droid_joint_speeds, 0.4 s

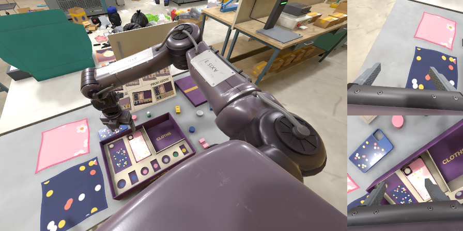R joints 97 20 -111 86 -72 8 18, 511 -79 136, 0 0 -100, -67 -75 0, 88. L joints 1 -1 27 134 67 -107 -88, 411 403 217, 64 0 -77, 0 -100 0, 110. Torso joints 796. Base. Head -41 53. Camera 111 -48 679, 45 -40 -80, -66 -75 0

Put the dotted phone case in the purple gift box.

[0.02, -0.23, -0.03, -0.46, -0.03, 0.19, 0.42, 0.19, 0.00, 0.02, -0.01, 0.01, -0.01, -0.01, 0.02, 0.00, -0.004, 0.000, 0.000, 0.000, 0.00, 0.00]
